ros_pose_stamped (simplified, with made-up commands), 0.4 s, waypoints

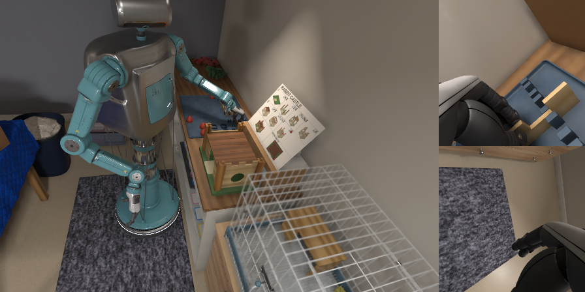R 156 -361 732, -53 -18 -83, 74 -57 -35, 96, tips 15 -12 123, 21 106 124, 4 106 125. L 408 526 842, 6 4 -100, -79 -60 -7, 1, tips 16 -39 124, 21 -54 126, 5 -55 125. Base. Camera 678 -838 1774, -20 73 -65, 91 38 15
right_pose: {position: {x: 0.1556, y: -0.3608, z: 0.7321}, orientation: {x: -0.838, y: -0.459, z: 0.289, w: 0.051}}
right_gripper: {position: 0.0960}
right_thumb: {thumb_x: 0.0151, thumb_y: -0.0120, thumb_z: 0.1231}
right_index: {index_x: 0.0212, index_y: 0.1056, index_z: 0.1243}
right_middle: {middle_x: 0.0041, middle_y: 0.1063, middle_z: 0.1253}
left_pose: {position: {x: 0.4075, y: 0.5256, z: 0.8424}, orientation: {x: -0.895, y: 0.444, z: -0.017, w: 0.033}}
left_gripper: {position: 0.0008}
left_thumb: {thumb_x: 0.0156, thumb_y: -0.0386, thumb_z: 0.1237}
left_index: {index_x: 0.0213, index_y: -0.0543, index_z: 0.1258}
left_middle: {middle_x: 0.0049, middle_y: -0.0546, middle_z: 0.1251}
base: {forward: 0.0000, left: 0.0000, turn_left: 0.000}

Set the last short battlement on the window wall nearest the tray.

right_thumb: {thumb_x: 0.0150, thumb_y: -0.0120, thumb_z: 0.1231}
right_middle: {middle_x: 0.0040, middle_y: 0.1063, middle_z: 0.1253}
left_pose: {position: {x: 0.4070, y: 0.5039, z: 0.9224}, orientation: {x: -0.869, y: 0.493, z: -0.020, w: 0.030}}
left_gripper: {position: 0.0006}
left_thumb: {thumb_x: 0.0170, thumb_y: -0.0555, thumb_z: 0.1175}
left_index: {index_x: 0.0203, index_y: -0.0448, index_z: 0.1225}
left_middle: {middle_x: 0.0050, middle_y: -0.0480, middle_z: 0.1218}
